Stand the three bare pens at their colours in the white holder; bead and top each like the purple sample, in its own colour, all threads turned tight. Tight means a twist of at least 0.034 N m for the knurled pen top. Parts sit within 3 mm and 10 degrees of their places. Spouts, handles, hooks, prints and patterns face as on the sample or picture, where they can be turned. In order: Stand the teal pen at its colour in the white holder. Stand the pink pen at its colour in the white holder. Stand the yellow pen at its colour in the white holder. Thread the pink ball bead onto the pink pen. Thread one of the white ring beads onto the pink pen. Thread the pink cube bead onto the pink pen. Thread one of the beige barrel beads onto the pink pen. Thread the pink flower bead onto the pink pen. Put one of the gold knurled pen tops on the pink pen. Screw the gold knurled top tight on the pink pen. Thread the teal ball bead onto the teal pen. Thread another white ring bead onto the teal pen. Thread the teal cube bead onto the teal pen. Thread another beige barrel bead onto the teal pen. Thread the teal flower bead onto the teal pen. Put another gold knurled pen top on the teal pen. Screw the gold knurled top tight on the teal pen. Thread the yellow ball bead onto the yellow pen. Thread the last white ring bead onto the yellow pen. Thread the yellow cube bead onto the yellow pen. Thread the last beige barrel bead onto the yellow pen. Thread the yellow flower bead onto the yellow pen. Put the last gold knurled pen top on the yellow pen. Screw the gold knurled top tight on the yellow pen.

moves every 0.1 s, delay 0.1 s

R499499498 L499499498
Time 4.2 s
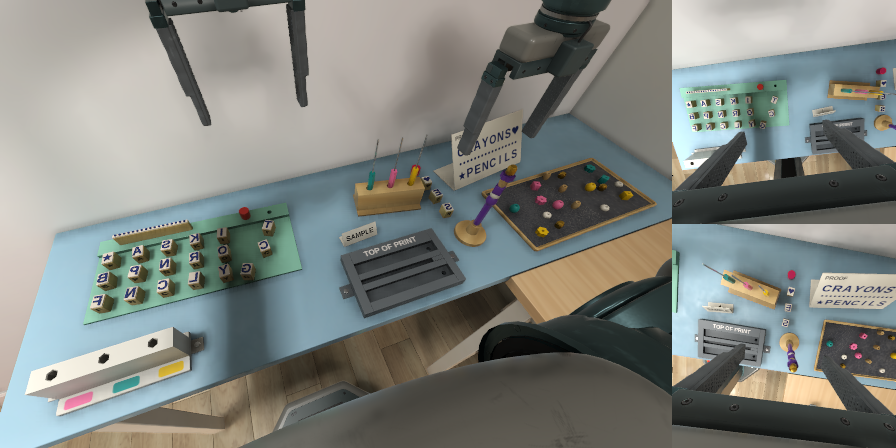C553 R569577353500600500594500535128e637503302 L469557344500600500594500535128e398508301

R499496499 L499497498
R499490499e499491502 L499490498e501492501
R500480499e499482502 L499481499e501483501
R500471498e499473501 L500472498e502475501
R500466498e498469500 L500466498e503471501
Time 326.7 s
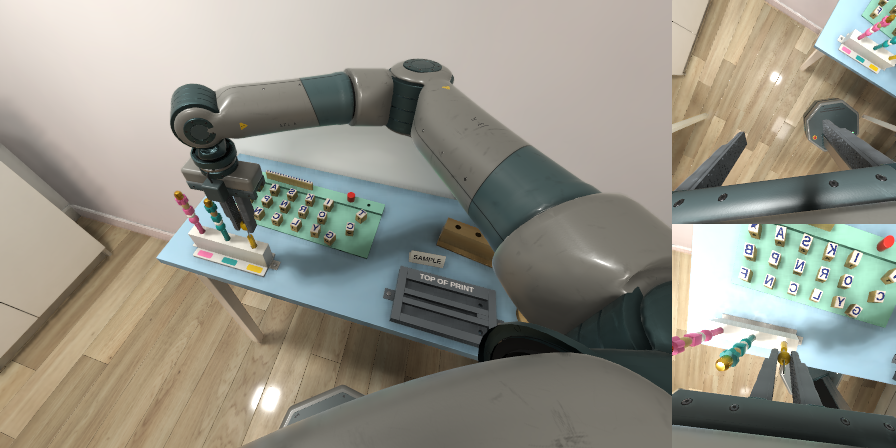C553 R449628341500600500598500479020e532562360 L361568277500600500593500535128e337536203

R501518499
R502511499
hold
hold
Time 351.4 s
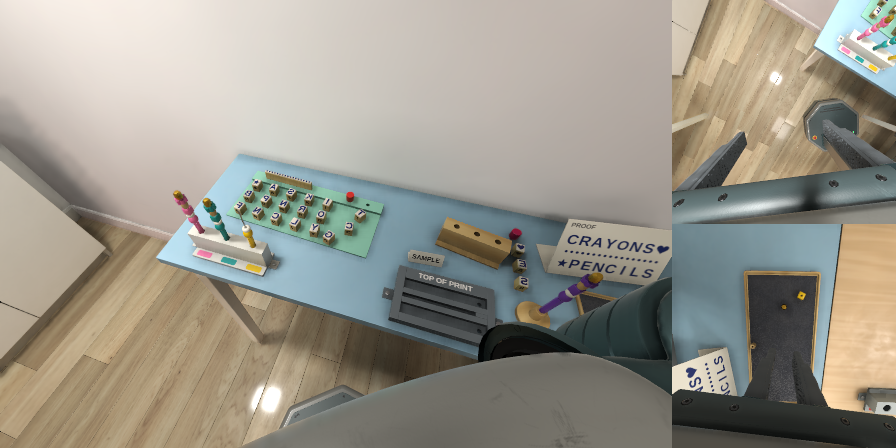C553 R697628279499600501457500410028e650556209 L360568277500600500593500535128e336536204

R551553464499509499500e502529511
R543550470500506498500
R529543481
R516534491
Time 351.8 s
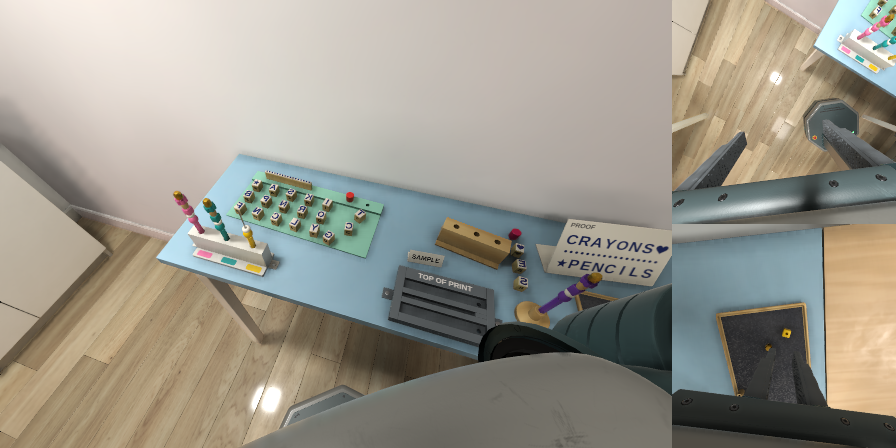C553 R714645267499600500448500415028e651565213 L360568277500600500593500535128e336536204

R506520498
hold
R500502501
hold
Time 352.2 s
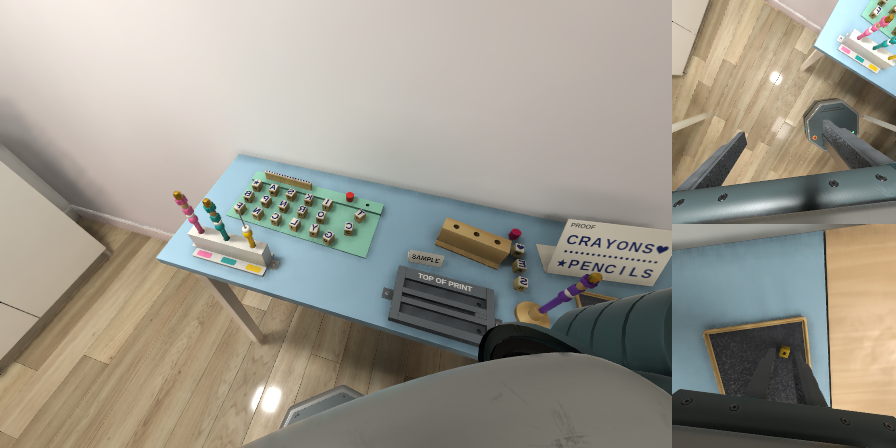C553 R716652265500600500448500415028e651567214 L360568277500600500593500535128e336536204

hold
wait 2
R499500500
R498500501
hold
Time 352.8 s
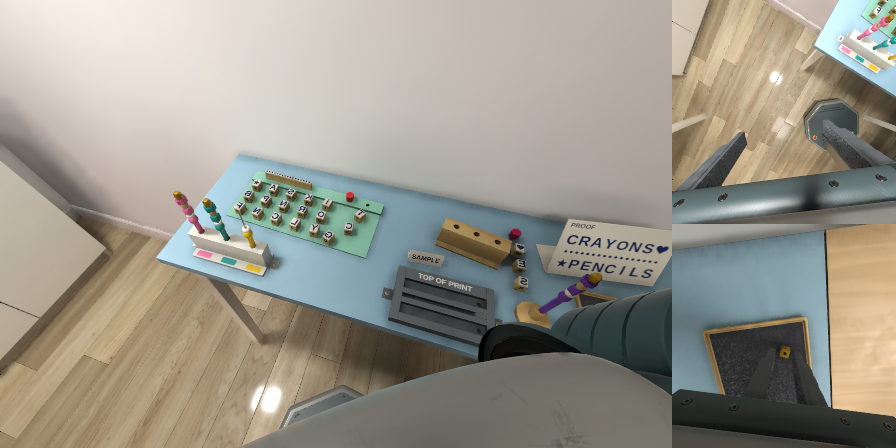C553 R716653266500600500448500415028e651568214 L360568277500600500593500535128e336536204

hold
hold
hold
R500503498500508500500
R500507497500514500500
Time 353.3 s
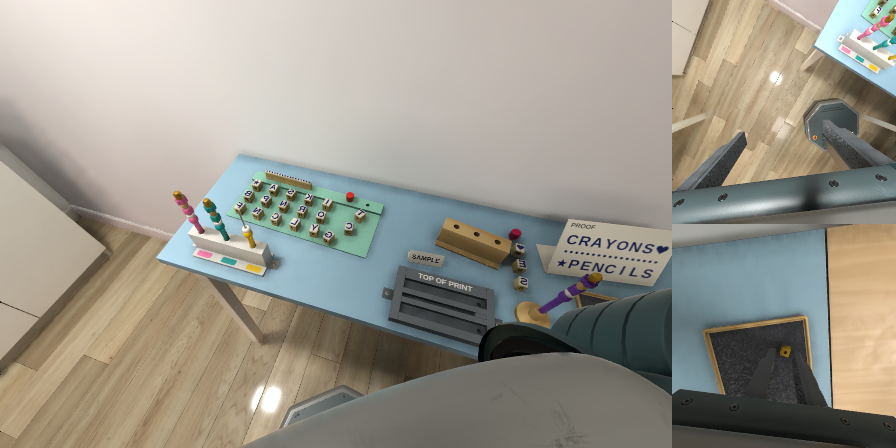C553 R716653266500600500448500415028e651568214 L360568277500600500593500535128e336536204

R500514497500514500500
R500518499e499512503
R499518500e499515504
R499515500e500512504
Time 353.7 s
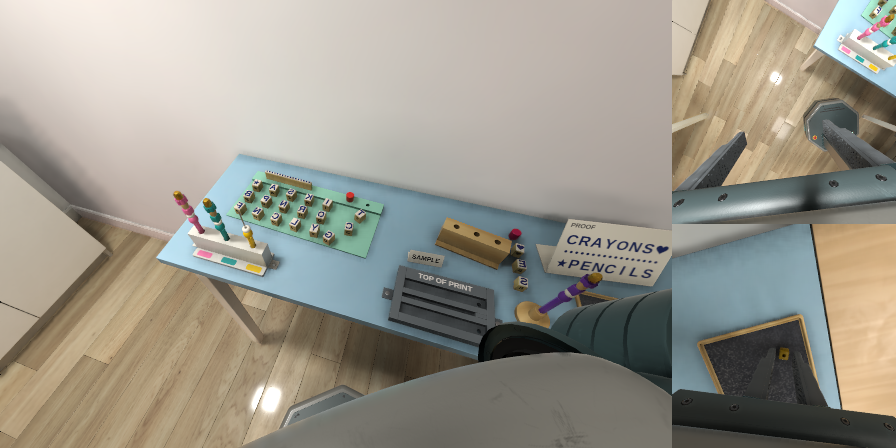C553 R716657265500600500437500423028e651571215 L360568277500600500593500535128e336536205

hold
R500504499500500500500
hold
hold
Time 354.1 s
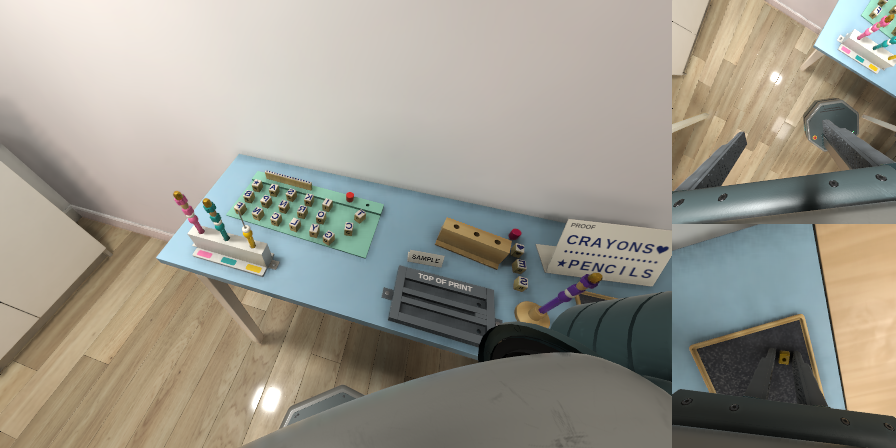C553 R716661265500600500436500423028e650573215 L360568277500600500593500535128e336536204

hold
R500499500500500500484
hold
hold
R500499499500500500494
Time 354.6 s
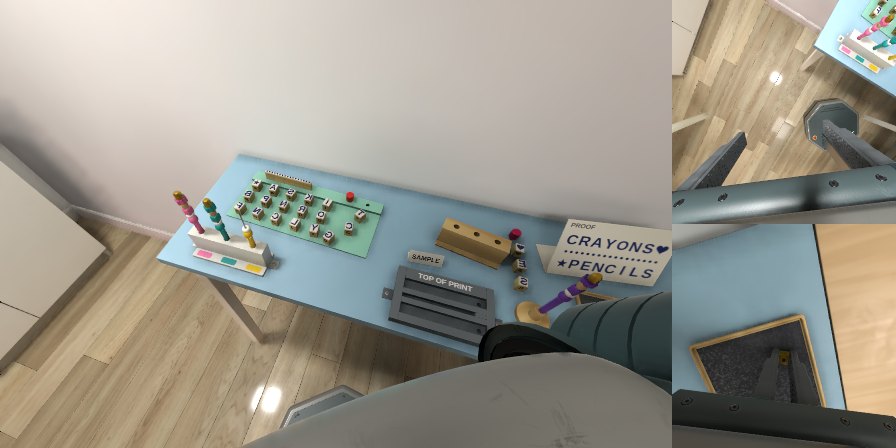C553 R716660265500600500436500423016e650572215 L360568277500600500593500535128e336536204

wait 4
R499500499
hold
hold
R500499499
hold
hold
R500489499
R498477501
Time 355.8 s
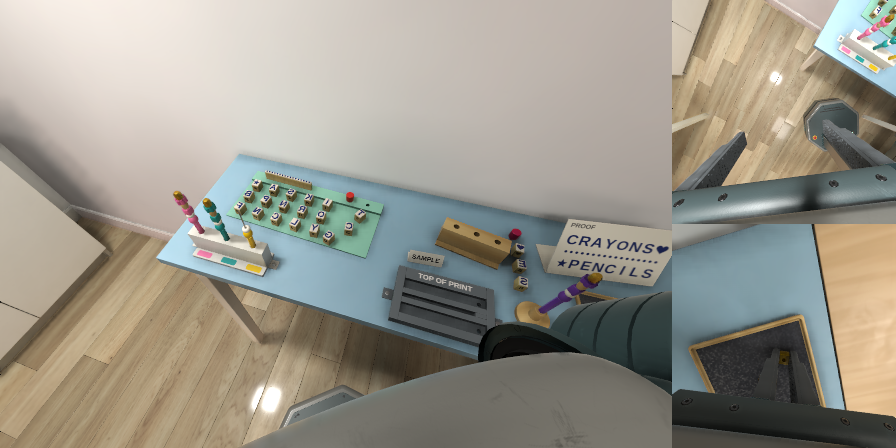C553 R716660265500600500436500423016e650572215 L360568277500600500593500535128e336536205

R490460506
R480448513500498500500e498471485
R466442523500495500500e497470484
R454442532500492501500e497472487
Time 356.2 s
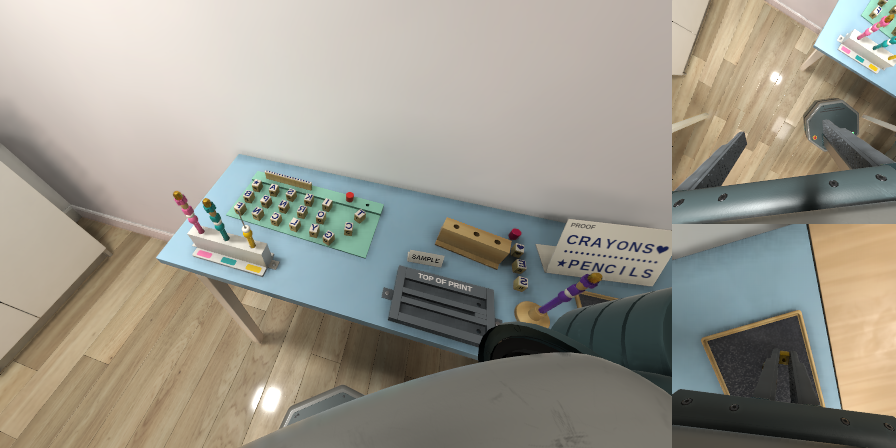C553 R712648267501600500437500422016e650563211 L360568277500600500593500535128e335536205

R446443539500489501500e498473491
R442446541500486501500
R440447541500484501500
R439447541500483501500
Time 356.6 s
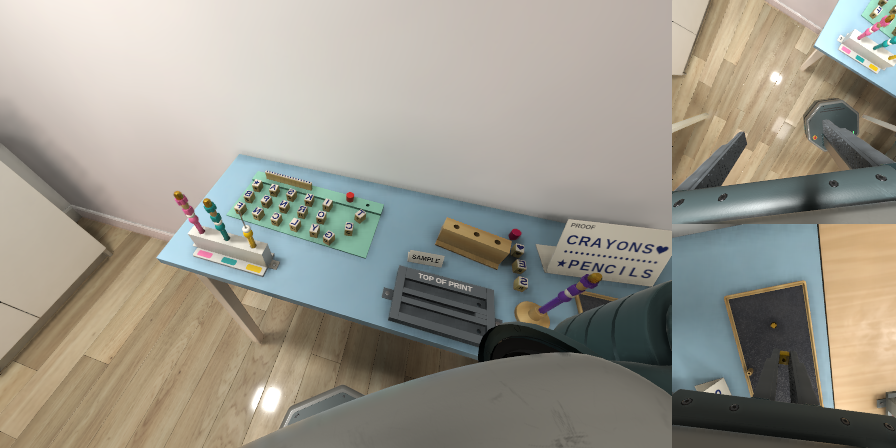C553 R695629280501600500447500415016e650554208 L360568277500600500593500535128e336536205

R438448541500482501500e505477510
R437450541500481502500e507480515
R435455542500481502500e510485523
R432460543500481502500e512487529
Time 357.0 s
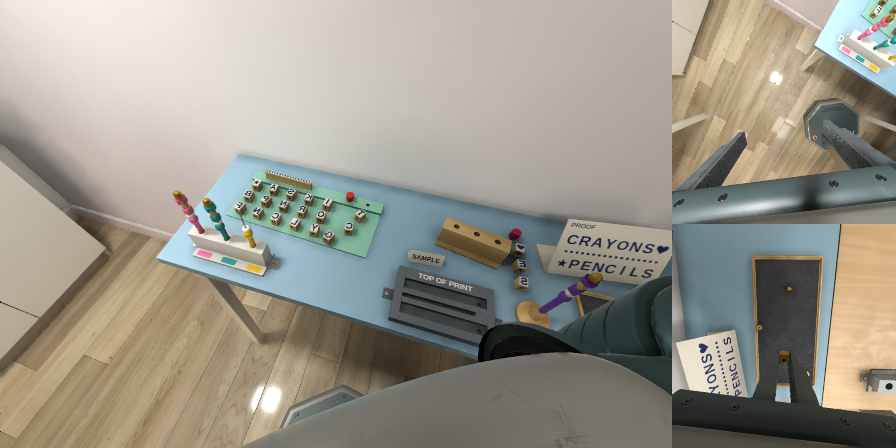C553 R675612293501600500466500406016e652546213 L360568277500600500593500535128e336536205

R429467543500482501500e513488533
R426473543500482501500e515492541
R424480543500482501500
R422485542500481501500
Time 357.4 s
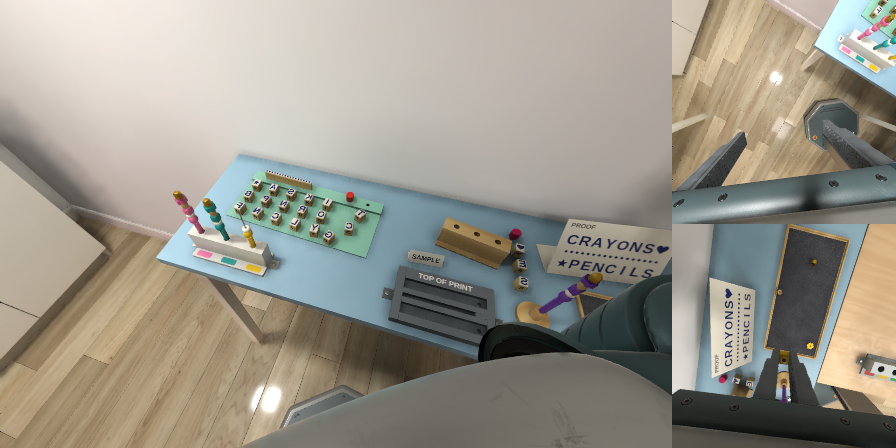C553 R652602307501600500485500401016e656543225 L360568277500600500593500535128e336536204

R420492541500481501500
R419496539501481501500e512502570
R418499537501482502500e509506577
R417500535500482502500e505508585 Le500501501
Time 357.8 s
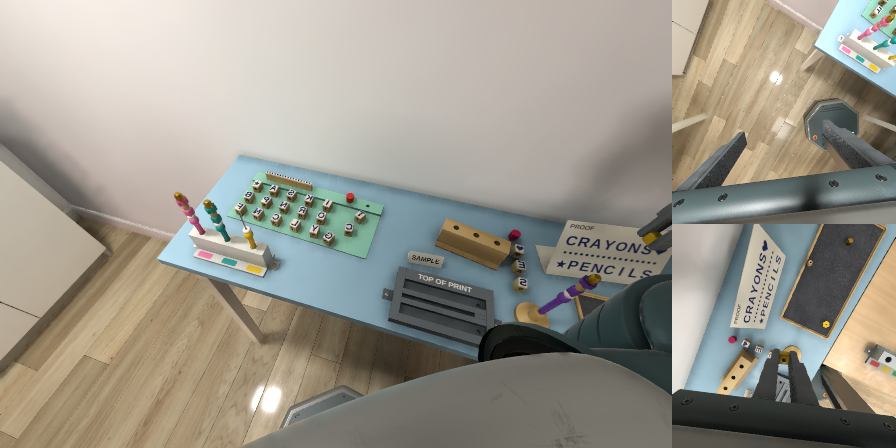C553 R626600320502600500507500400016e661543247 L360569277500600500593500535128e336536204

R416499533500482502500e499508592
R415500530500481501500e492510598
R414499527501481501500
R413499524500481501500
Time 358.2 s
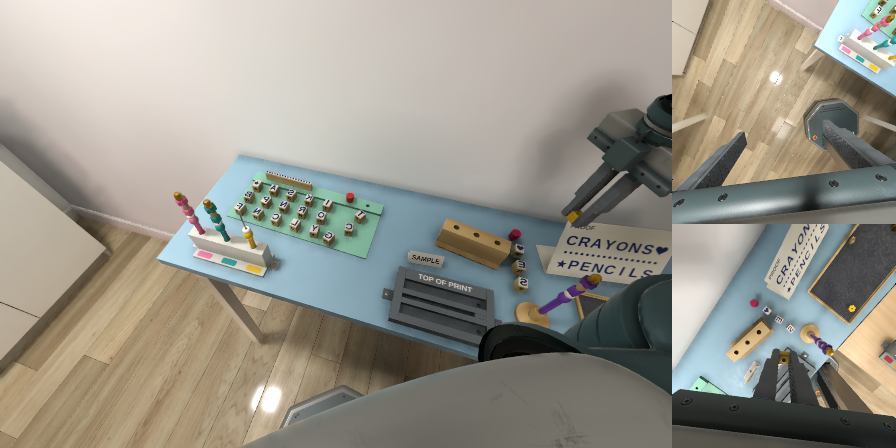C553 R599599331501600500527500404016e659545278 L360569277500600500593500535128e336536204

R413499521500482501500
R413499519500482501500
R412500517500482501500
R412500514500482501500e434512597
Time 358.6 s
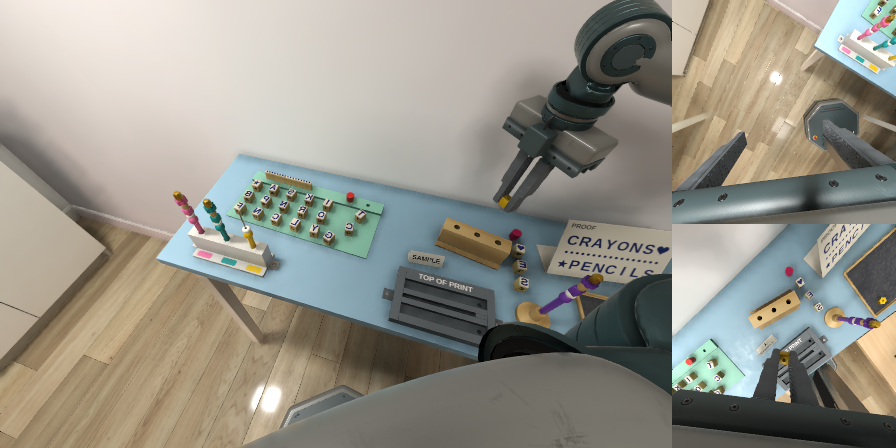C553 R570599338501600500547500412016e645550313 L360568277500600500593500535128e336536204

R411499512500482501500
R411499510501482501500
R411499507501482501500e414502573 Le500499501
R411499505501482501500e413492563
